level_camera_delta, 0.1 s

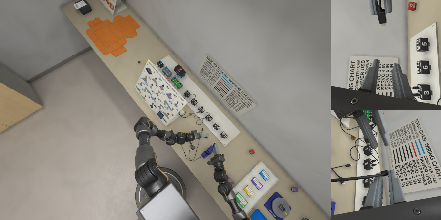R 446 1260 153, 0 26 96, 24 -94 26, 12. L 393 1274 242, 98 16 15, -17 98 8, 24. Base. Camera 2284, 6 94 32, 100 -6 0

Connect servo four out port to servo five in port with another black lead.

R502510473488499514488 L503519500518505508500 B500500500
